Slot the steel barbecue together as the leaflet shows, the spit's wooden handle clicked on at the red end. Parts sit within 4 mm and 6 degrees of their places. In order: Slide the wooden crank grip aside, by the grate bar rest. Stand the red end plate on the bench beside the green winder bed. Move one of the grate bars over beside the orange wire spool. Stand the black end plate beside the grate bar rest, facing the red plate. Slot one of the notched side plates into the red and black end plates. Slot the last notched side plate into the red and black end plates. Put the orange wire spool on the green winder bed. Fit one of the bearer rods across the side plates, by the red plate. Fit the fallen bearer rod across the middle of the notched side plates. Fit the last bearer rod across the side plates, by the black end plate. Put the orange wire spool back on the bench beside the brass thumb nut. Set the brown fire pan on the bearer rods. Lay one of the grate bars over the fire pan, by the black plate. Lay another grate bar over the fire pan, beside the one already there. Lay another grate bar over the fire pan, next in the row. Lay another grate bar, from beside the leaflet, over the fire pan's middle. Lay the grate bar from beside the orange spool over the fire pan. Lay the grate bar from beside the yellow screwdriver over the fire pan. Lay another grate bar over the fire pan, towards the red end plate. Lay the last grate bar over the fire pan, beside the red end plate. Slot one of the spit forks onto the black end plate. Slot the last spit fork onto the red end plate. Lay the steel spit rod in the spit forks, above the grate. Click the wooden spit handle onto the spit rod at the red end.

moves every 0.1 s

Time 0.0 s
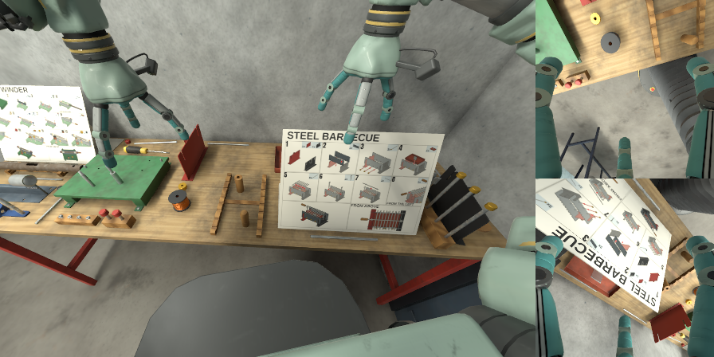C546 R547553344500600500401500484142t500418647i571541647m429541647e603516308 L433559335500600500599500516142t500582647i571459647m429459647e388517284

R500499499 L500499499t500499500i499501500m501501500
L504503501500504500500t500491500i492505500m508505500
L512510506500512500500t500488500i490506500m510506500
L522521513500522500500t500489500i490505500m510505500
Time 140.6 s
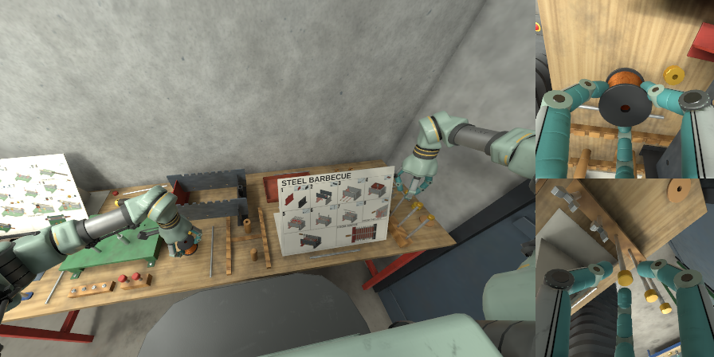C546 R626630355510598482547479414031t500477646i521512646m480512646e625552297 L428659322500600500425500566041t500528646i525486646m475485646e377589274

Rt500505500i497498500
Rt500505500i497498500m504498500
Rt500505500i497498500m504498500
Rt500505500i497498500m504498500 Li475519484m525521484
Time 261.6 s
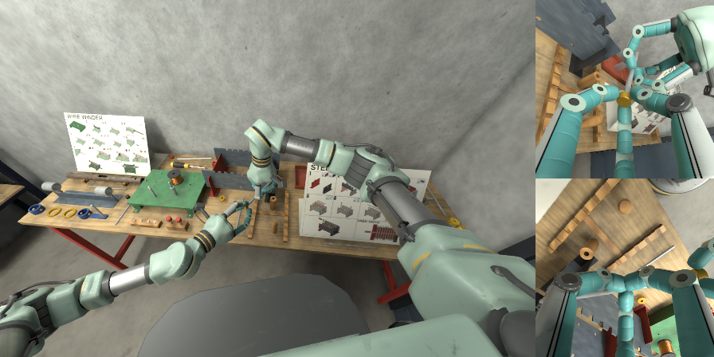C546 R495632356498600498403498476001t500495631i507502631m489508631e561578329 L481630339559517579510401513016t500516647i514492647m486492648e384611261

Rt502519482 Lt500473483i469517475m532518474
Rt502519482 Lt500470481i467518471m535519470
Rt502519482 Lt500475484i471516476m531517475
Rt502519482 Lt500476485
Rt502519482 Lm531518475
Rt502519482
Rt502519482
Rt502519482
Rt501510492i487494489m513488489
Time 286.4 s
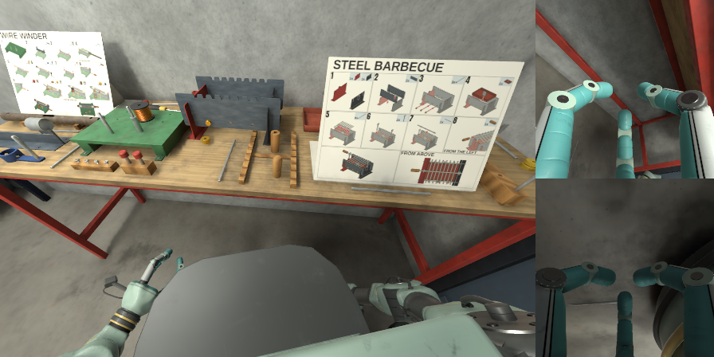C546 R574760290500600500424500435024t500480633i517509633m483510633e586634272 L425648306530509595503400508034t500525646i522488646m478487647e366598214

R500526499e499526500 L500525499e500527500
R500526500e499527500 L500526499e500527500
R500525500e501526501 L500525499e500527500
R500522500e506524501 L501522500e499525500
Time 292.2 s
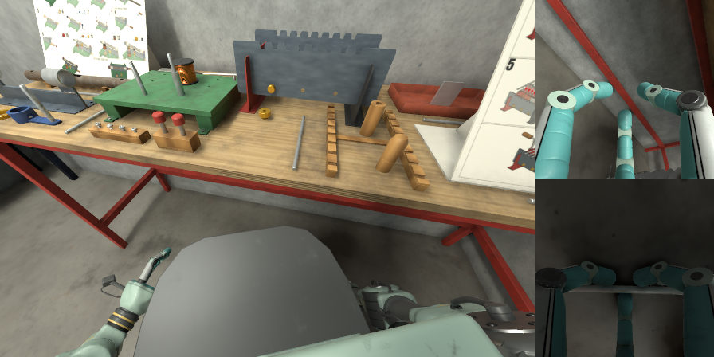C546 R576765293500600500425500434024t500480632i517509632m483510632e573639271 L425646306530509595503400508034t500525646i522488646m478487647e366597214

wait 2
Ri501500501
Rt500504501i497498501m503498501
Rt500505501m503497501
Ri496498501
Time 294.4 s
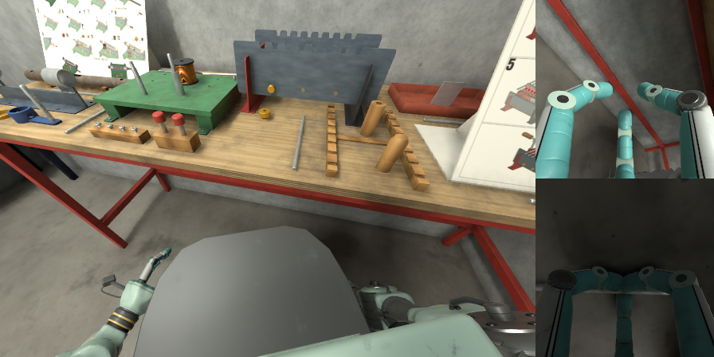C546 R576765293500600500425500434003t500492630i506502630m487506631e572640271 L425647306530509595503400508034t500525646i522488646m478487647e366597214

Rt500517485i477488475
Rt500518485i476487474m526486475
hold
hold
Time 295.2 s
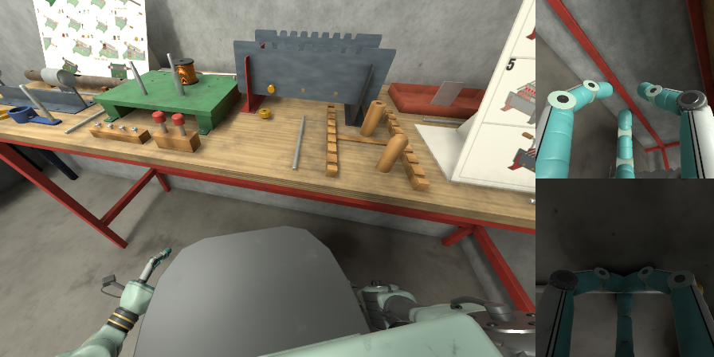C546 R576764293500600500425500434002t500493630i505502630m488506630e575638272 L425647306530509595503400508034t500525646i522488646m478487647e366597214

R500486499e532484515
R500484499e530483516
R501483498e527484513
R501487499e519489507
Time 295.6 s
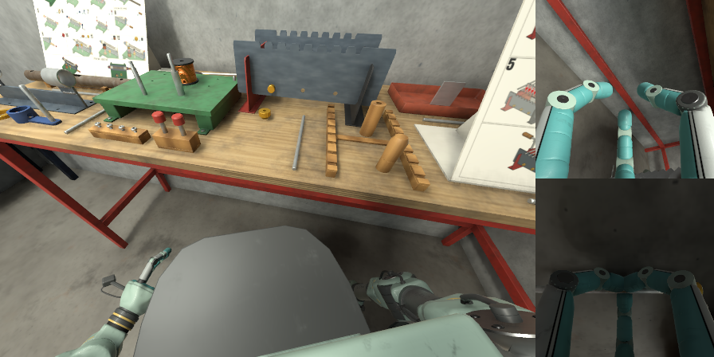C546 R576760292501600500425500434002t500493630i505502630m488506630e585633277 L425646306530509595503400508034t500525646i522488646m478487647e365597214

Re510494503
hold
hold
hold
hold
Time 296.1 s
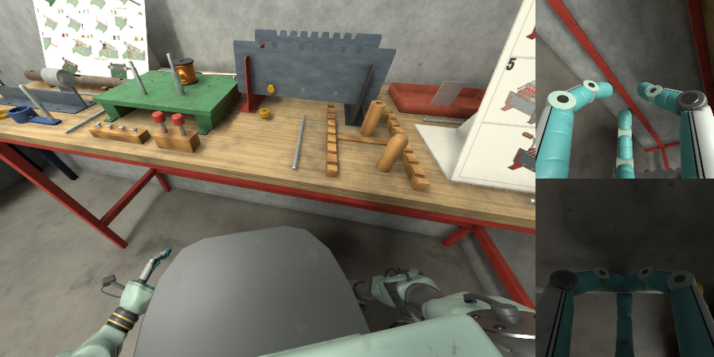C546 R576758293501600500425500434002t500493630i505502630m488506630e588632277 L425646306530509595503400508034t500525646i522488646m478487647e365597214

R500494499e500495500 L500494499e500495500
R499487499e500488500 L500487499e500488500
R500477500e503478501 L500477499e499479500
R500470500e507472501 L501471500e499474500
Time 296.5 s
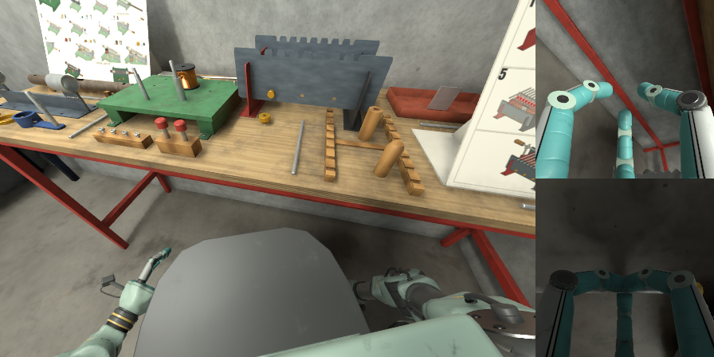C546 R576757293500600500425500434002t500493630i505502630m488506630e588632277 L425646306530509595503400508034t500525646i522488646m478487647e365598214

R501468500e507471501 L501469500e499472501
R500470499e504472500 L501470500e499473501
R499473499e500474500 L500472499e500474500
R499477499e495477500 L500476499e501477500
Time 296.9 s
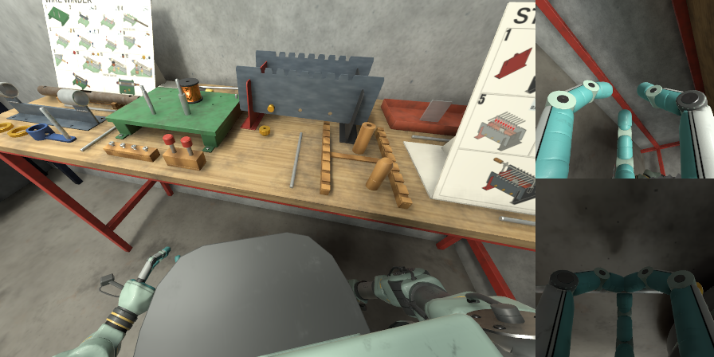C546 R576756293501600500425500434002t500493630i505502630m488506630e590631278 L425645306530509595503400508034t500525646i522488646m478487647e365597214

R499484500e490483499 L500484499e502483500
R500492500e491492499
Re495498499
hold
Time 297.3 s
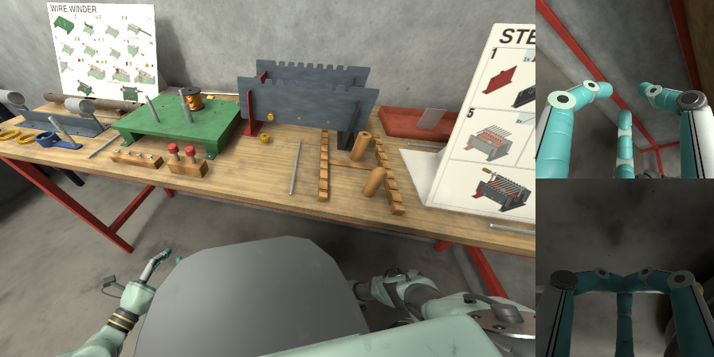C546 R576758292501600500425500434002t500493630i505502630m488506630e588632277 L425647306530509595503400508034t500525646i522488646m478487647e366597214

hold
hold
hold
B497497498
B488490493
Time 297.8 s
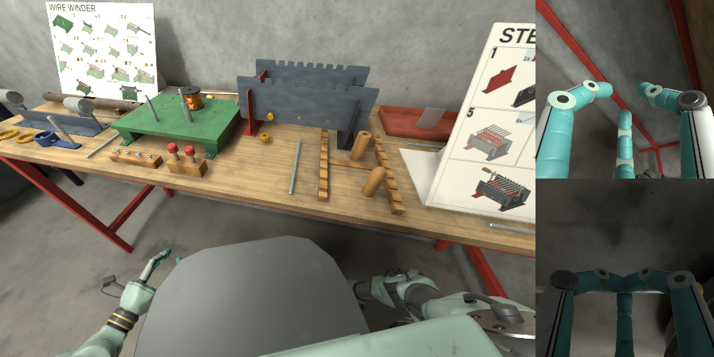C546 R577758292501600500425500434002t500493630i505502630m488506630e588632277 L425647305530509595502400508034t500525646i522488646m478487647e366597214

R500499500 B476480486
B464470479
B456464475
B452461473
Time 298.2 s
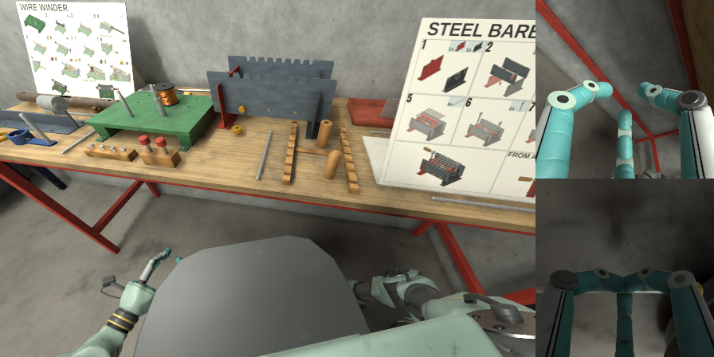C546 R576758292500600500425500434002t500493630i505502630m488506630e585632280 L425646305530509595503400508034t500525646i522488646m478487647e363597214

B453462473
B457465475
B465471480
B476480486
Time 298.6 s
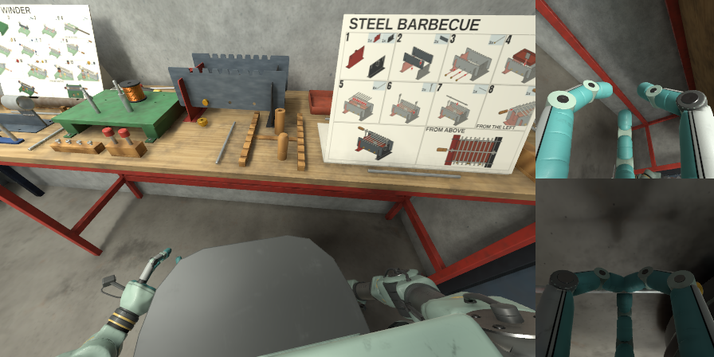C546 R575758293500600500425500434002t500493630i505502630m488506630e585632279 L424646306530509595503400508034t500525646i522488646m478487647e363598215

B489491493
hold
hold
hold
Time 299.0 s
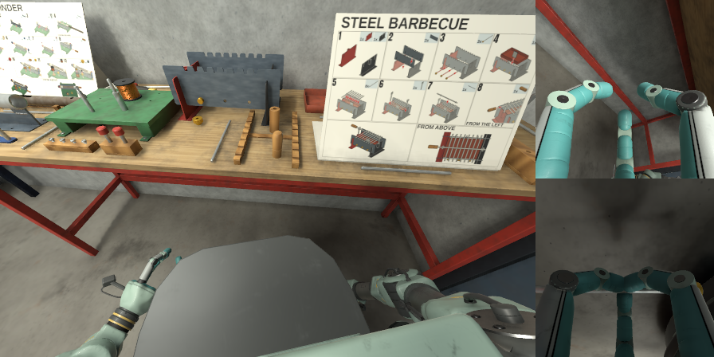C546 R576758292501600500425500434002t500493630i505502630m488506630e588632277 L425647306530509595503400509034t500525646i522488646m478487647e366597214

hold
hold
hold
hold
hold
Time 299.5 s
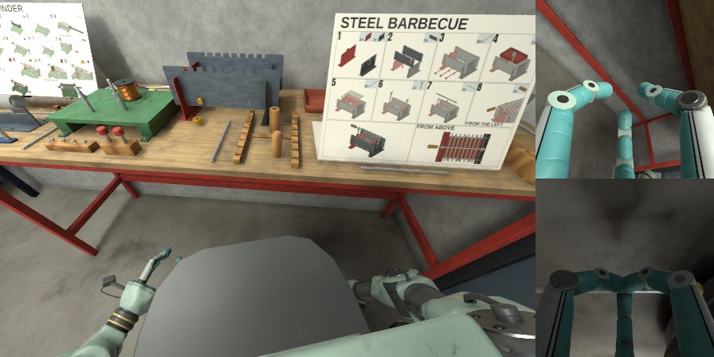C546 R576758293501600500425500434002t500493630i505502630m488506630e588632277 L425647306530509595503400508034t500525646i522488646m478487647e365597214

R500497500 L500497499
R500494500e500495500 L500494499e500496500
R500490500e500491500 L500490500e500492500
R500486500e498487500 L501486500e501488501
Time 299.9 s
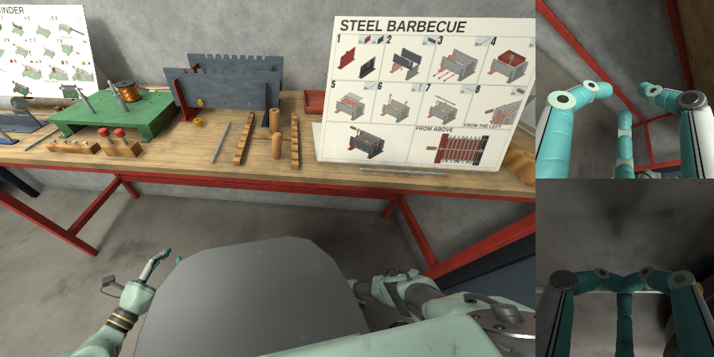C546 R576758293501600500425500434002t500493630i505502630m488506630e588632277 L425646306530509595503400508034t500525646i522488646m478487647e365598214

R500483499e499484500 L501483500e501484501
R500479499e499480500 L501479499e500480501
R500474500e501476500 L500475499e500476500
R500470500e503472501 L500471499e500473500
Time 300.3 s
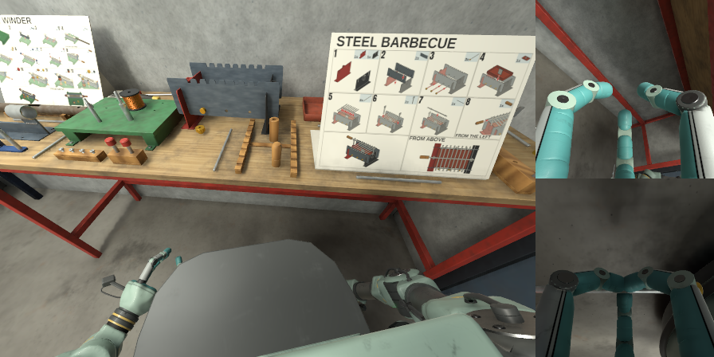C546 R576758293500600500425500434002t500493630i505502630m488506630e588633277 L425646305530509595503400508034t500525646i522488646m478487647e365598214

R500467500e506470501 L500468500e499471500
R500468499e506470501 L500468500e499471500
R500469499e505471501 L500469499e499472500
R500472499e501473501 L500472499e500474500
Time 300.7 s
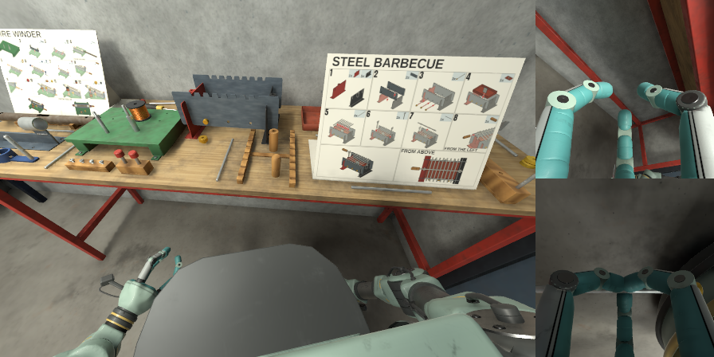C546 R576756293501600500425500434002t500493630i505502630m488506630e590632277 L425645306530509595503400508034t500525646i522488646m478487647e365597214

R500473500e499474500 L501473499e500475500
R500474500e498475500 L501474500e501475501
R499473500e499475500 L501473499e500475501
R500473499e500474500 L500473499e500474501
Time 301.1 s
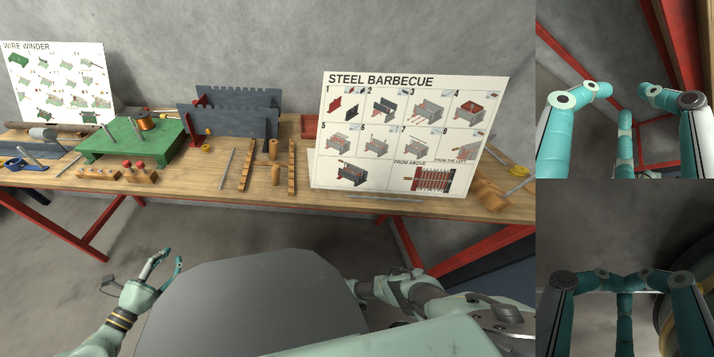C546 R576757293501600500425500434002t500493630i505502630m488506630e590632277 L425645305530509595503400508034t500525646i522488646m478487647e365597214

R500472500e501473501 L500472499e500474500
R500473499e500474500 L500473500e500475500
R500473500e501474501 L501472500e500475500
R500475499e498476500 L501475499e501476501
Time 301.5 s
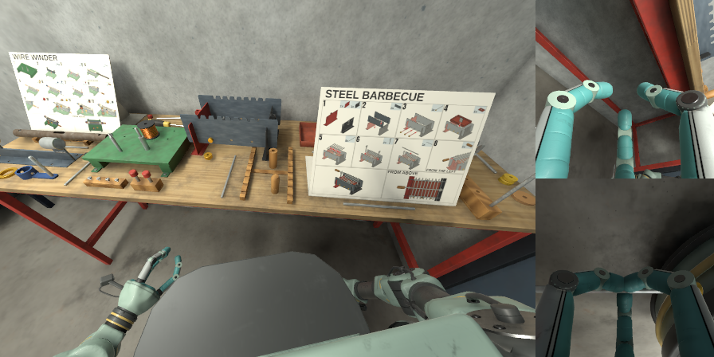C546 R576756293501600500425500434002t500493630i505502630m488506630e590631277 L425645306530509595503400508034t500525646i522488646m478487647e365597214

R500474500e499475500 L501474499e500475501
R500474500e498475500 L500475499e500475501
R500472500e501474500 L500472499e500474500
R500473499e500474500 L500473499e500475500
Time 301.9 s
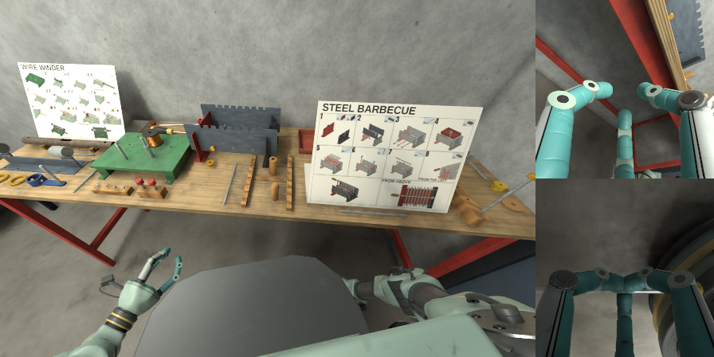C546 R576756293501600500425500434002t500493630i505502630m488506630e590632277 L425645305530509595503400508034t500525646i522488646m478487647e365597214

R500474499e499475500 L500473499e500475500
R500475499e498476500 L501475500e501476500
R500473500e500474501 L501474500e500475500
R500473500e500474501 L501474499e500475500
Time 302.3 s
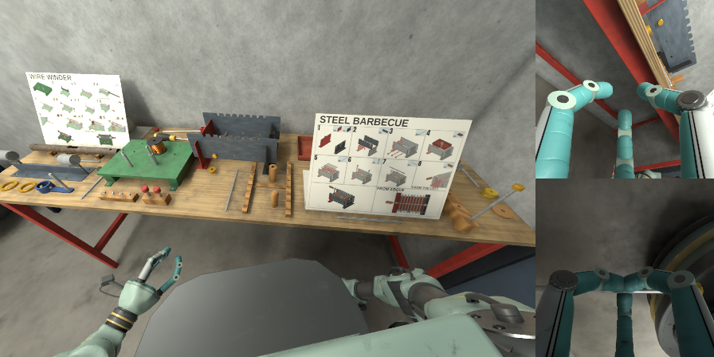C546 R576757293500600500425500434002t500493630i505502630m488506630e590632277 L425645306530509595503400508034t500525646i522488646m478487647e365597214

R500473500e500474501 L500474499e500475500
R500473499e500475500 L500473499e500475500
R500474499e499475500 L500473499e500475501
R501473499e500474500 L501472499e500474501
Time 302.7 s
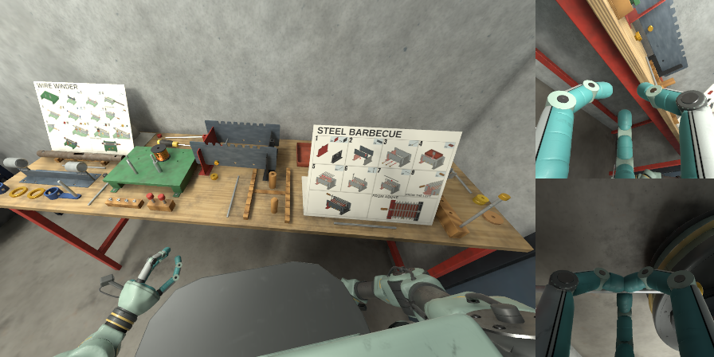C546 R576757293501600500425500434002t500493630i505502630m488506630e590632277 L425645305530509595503400508034t500525646i522488646m478487647e365597214

R500473500e500474501 L501472499e500474501
R500473500e500474500 L500474500e500475500
R500474500e499475500 L500474499e500476500
R500474499e499475500 L500475499e500476500
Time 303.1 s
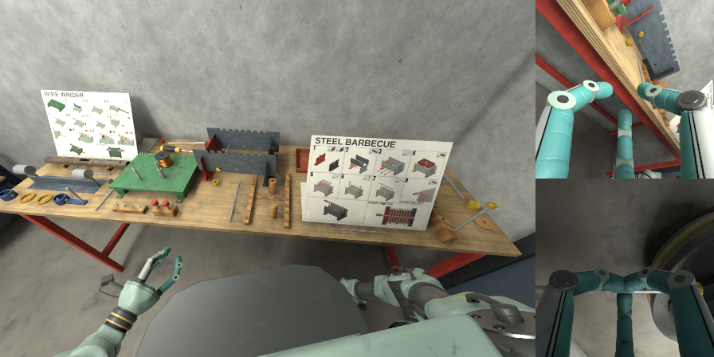C546 R576757293501600500425500434002t500493630i505502630m488506630e590632277 L425645305530509595503400508034t500525646i522488646m478487647e365597214

R500474499e499475500 L501474499e500475501
R500473499e500474501 L501473499e500475501
R500472500e501474501 L501472500e500475500
R500473499e500474501 L500473499e500475500
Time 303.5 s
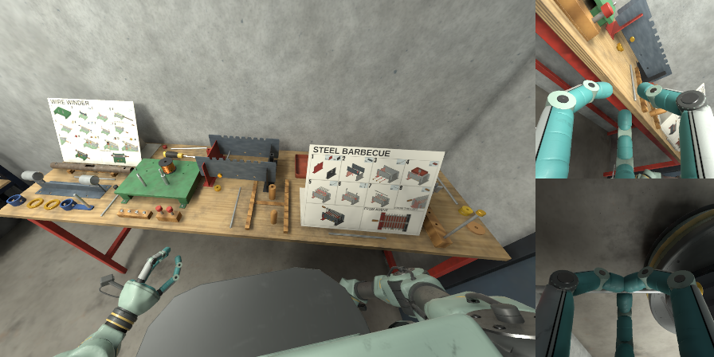C546 R576756293501600500425500434002t500493630i505502630m488506630e590632277 L425645306530509595503400508034t500525646i522488646m478487647e365597214

R500474500e499475500 L500474499e500475500
R501475499e498475500 L500475499e500475501
R500473499e499475500 L501473499e500475501
R500473499e498474500 L501474499e501475501
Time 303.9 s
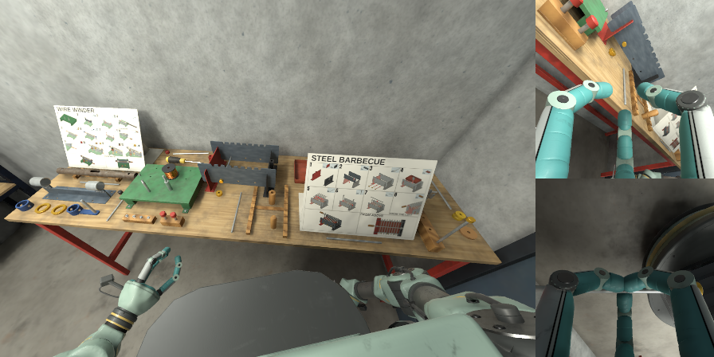C546 R576757293501600500425500434002t500493630i505502630m488506630e590632277 L425645305530509595503400508034t500525646i522488646m478487647e365597214

R500475500e495476500 L501476499e502476500
R500479499e490479499 L500480499e503479500
R500484499e492484499 L500484499e502483500
R501488499e495488500 L500488499e501488501
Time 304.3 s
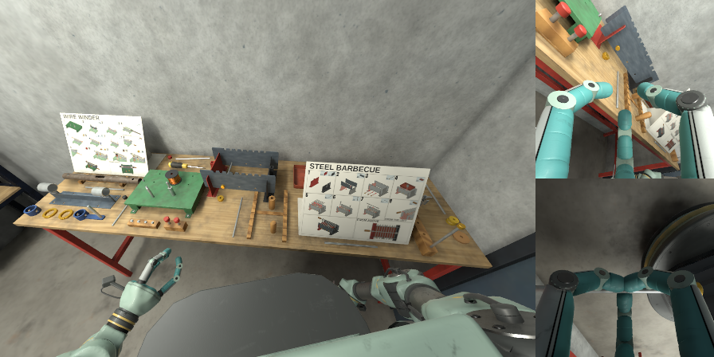C546 R576758293501600500425500434002t500493630i505502630m488506630e588632277 L425647305530509595503400508034t500525646i522488646m478487647e365598214

R500492500e499494501 L501492499
hold
hold
hold
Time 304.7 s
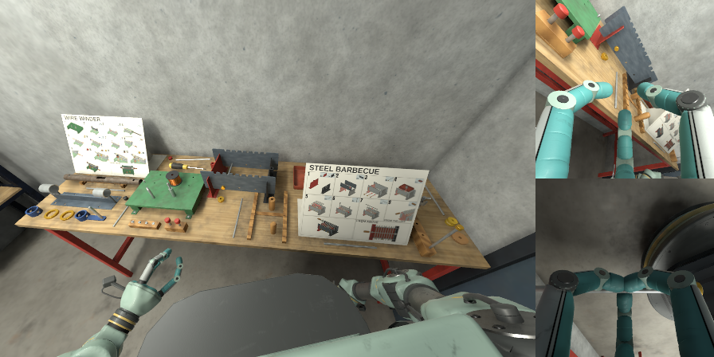C546 R576758293501600500425500434002t500493630i505502630m488506630e587632277 L425647305530509595503400508034t500525646i522488646m478487647e366598214

R504488498500504500500
R507476496500508500500
R511461494500514500500
R513451493500517500500
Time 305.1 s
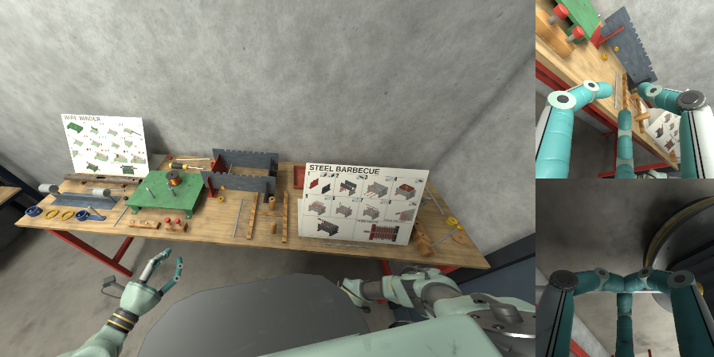C546 R578750291501600499418500443002t500493630i505502630m488506630e597627276 L425647305530509595503400508034t500525646i522488646m478487647e366597214

R515444494500519500500e556462494
R515442494500520501500e551460493
R514443493500520501500e545460492
R514443491500520501500e541460490
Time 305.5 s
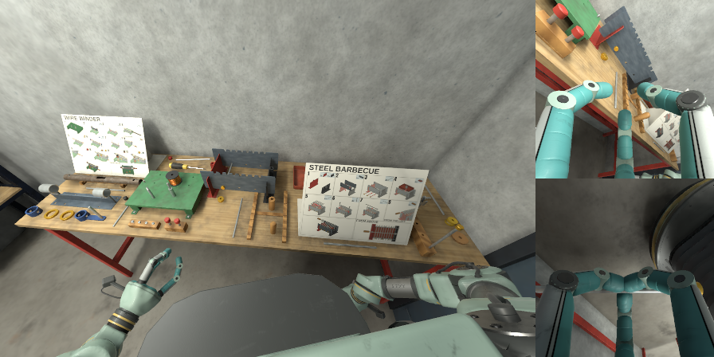C546 R584730289501600500407501464002t500493630i505502630m488506630e615614273 L425647305530509595503400508034t500525646i522488646m478487647e365597214

R514444491500520500500e537460490
R515444492500520500500e534459489
R514443493500520500500e531458490
R512443494500519501500e528457490
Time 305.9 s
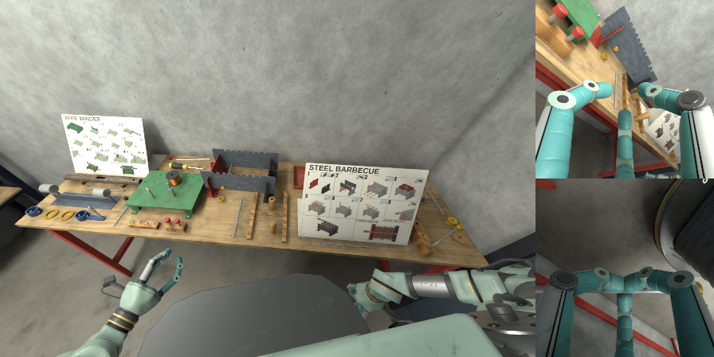C546 R589711287501600500401501488002t500493630i505502630m488506630e628599270 L425647305530509595503400508034t500525646i522488646m478487647e365597214

R507443495500518501500e524458492
R501443497500516501500
R492443501500513500500
R485445505500510500500
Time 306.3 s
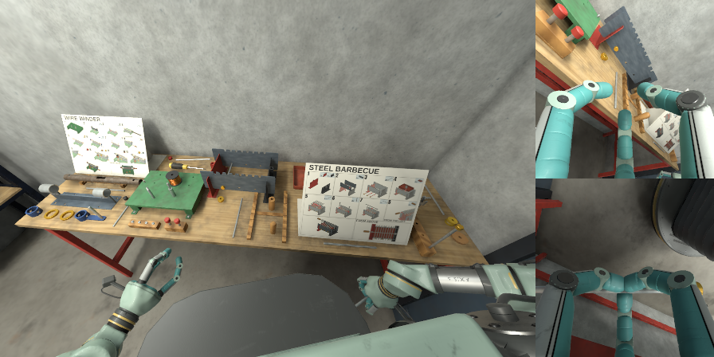C546 R588691286500600500400500507002t500493630i505502630m488506630e635585267 L425647305530509595503400508034t500525646i522488646m478487647e365597214

R476449509500507500500
R470453511
R463458513
R460460514500498500500
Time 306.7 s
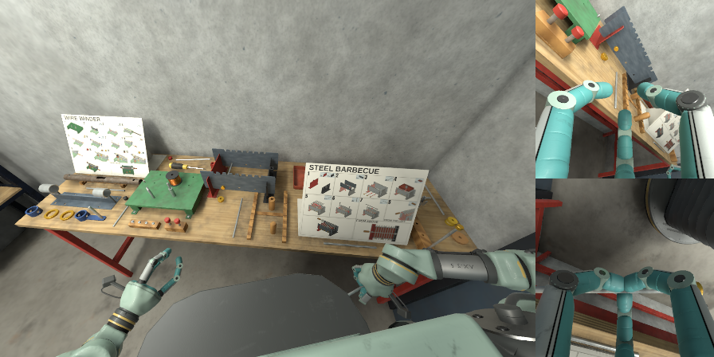C546 R578675291500600500401500512002t500493630i505502630m488506630e636581269 L425647306530509595503400508034t500525646i522488646m478487647e365597214

R458462515
R458463515500497500500e482514531
R458464516500497500500e478514536
R458464516500497500500e474513540
